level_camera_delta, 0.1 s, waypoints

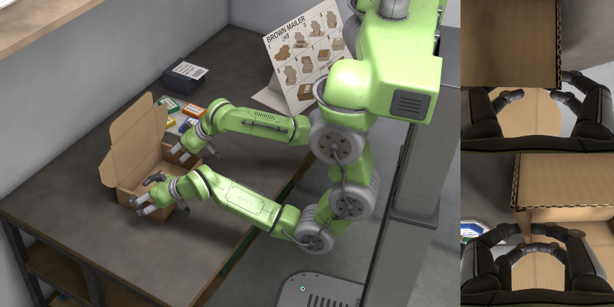R -161 1140 1292, -58 78 24, -42 -4 -91, 4, tips 19 -24 131, 18 -3 128, -18 5 132, -18 -4 132. L -249 1139 1111, -73 57 38, -46 0 -89, 42, tips 18 29 130, 18 -29 131, -18 -29 131, -18 29 130. Base. Camera 1202, 0 66 75, 100 0 0

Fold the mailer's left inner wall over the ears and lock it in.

R500500500500500500496t500511495i496485485m500479485r500520485 L498500500500500499498t500497500i500503500m500503500r500497500 B500500500
